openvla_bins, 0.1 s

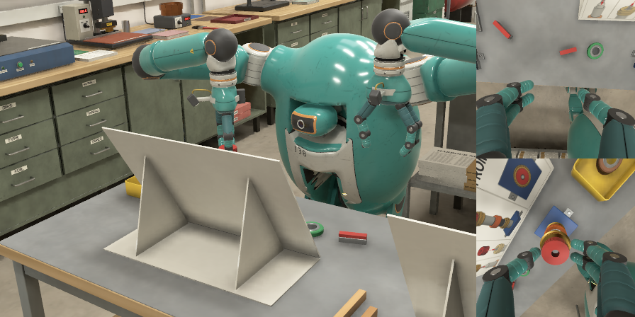R -24 -27 1420, 5 94 35, -9 -34 94, 46, tips 0 -32 145, 12 31 146, -12 31 146. L 302 -30 1259, 5 94 35, -81 -17 56, 68, tips 0 43 146, 12 -42 146, -12 -42 146. Base. Camera 637, -5 -93 -35

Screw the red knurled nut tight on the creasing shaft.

128 128 128 126 107 121 93 128 128 128 128 128 128 128 128 128 128 128 128 128 128 128 138 128 128 128 128 128 128 128 128 128 128 128 128
